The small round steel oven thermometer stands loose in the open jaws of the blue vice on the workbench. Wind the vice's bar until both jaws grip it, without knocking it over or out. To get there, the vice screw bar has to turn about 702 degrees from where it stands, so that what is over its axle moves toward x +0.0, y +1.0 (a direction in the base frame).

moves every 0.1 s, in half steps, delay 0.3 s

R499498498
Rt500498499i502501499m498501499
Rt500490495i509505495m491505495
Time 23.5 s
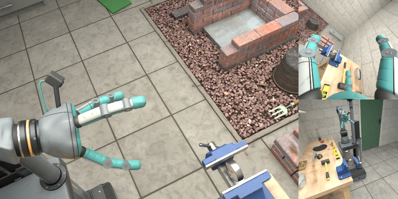C555 R478603310591529529537473411142t500418647i571541647m429541647e348568268

Rt500481488i518510489m482510489
Rt500477483i521512484m479512484
Rt500481485i517510486m483510486
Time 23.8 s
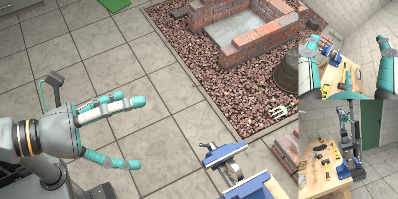C555 R478603310591529529537473411142t500417646i572541646m428541646e348568268

Rt500491491
hold
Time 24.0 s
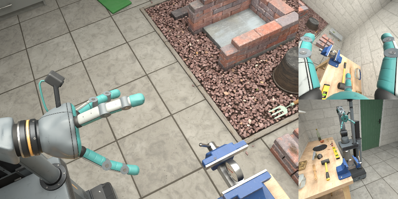C555 R478603310591529529537473411142t500404639i583548640m417548640e348568268

hold
R500500500t500501501i499500500m501500500
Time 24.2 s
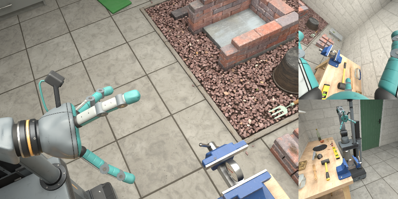C555 R478603310591529529537473411142t500392629i593554631m407554631e348568268

R509506507497498503500t500502502i497499502m503499502
R522512519494494507500t500506504i493496506m507496506
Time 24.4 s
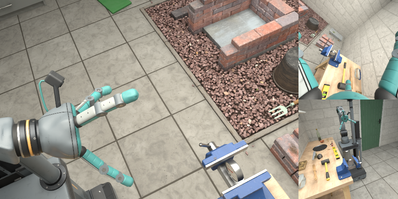C555 R478603310591529529537473411142t500392627i595555629m404555629e348568268

R543528541485490512500t500502502i498499502m502499502
R564542561477484517500t500506504i493496506m507496506
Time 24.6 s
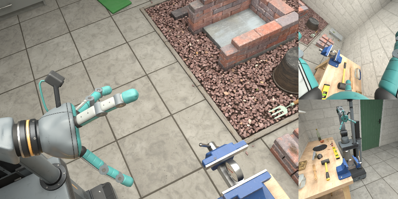C555 R478603310591529529537473411142t500392628i595555629m405555629e348568268

R573558575472482521500t500498499i502501498m498501498
R578566582470480522500i502501498m498501498
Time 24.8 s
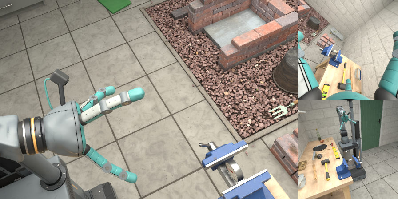C555 R480604312590532530539471412142t500395630i591553632m409553632e350567268

R572574582469482520500
R567578582469482520500
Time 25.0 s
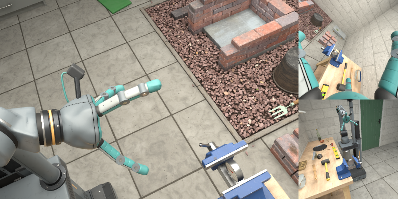C555 R486608317587539531545467417142t500397632i589552634m411552634e357566270

R563582581468482518500
R559586578470482518500
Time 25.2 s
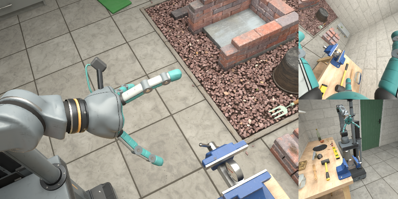C555 R492614324582547532551463422142t500395630i591553632m409553632e368564274

R556590575470482516500
R551594573470484516500
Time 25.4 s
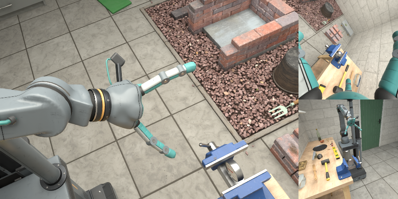C555 R498621331578555531557460429142t500394630i592553631m408553631e378564278

R548598572467484515500
R544600571469484514500
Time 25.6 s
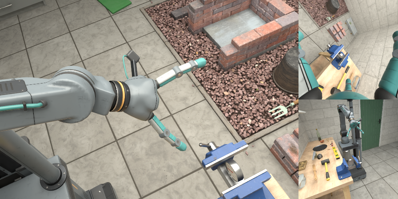C555 R503629338573561530563457436142t500394630i592553631m408553631e388566283

R539604569468486512500
R535606566468486512500
